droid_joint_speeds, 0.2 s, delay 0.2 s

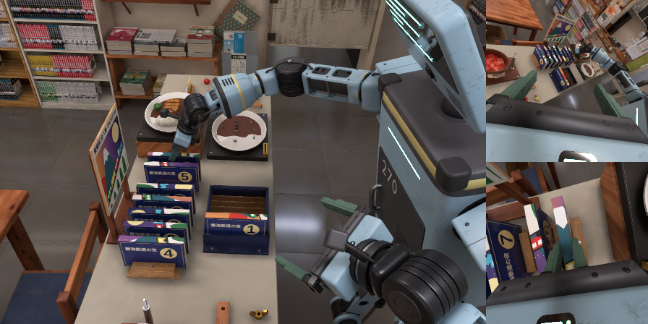R joints 86 48 -91 61 -103 51 24, 635 -455 109, 42 -5 -90, -11 -99 0, 19. L joints 57 78 -14 133 -65 55 20, 360 215 478, 45 -79 -42, -68 -60 41, 110. Torso joints 505. Base. Camera 506 628 977, -7 -76 -64, -100 8 2

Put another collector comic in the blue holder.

[0.22, 0.09, -0.13, 0.16, 0.07, 0.13, 0.06, 1.00, -0.03, 0.00, -0.01, 0.00, 0.00, -0.01, -0.02, 0.00, 0.005, 0.000, 0.000, 0.00]
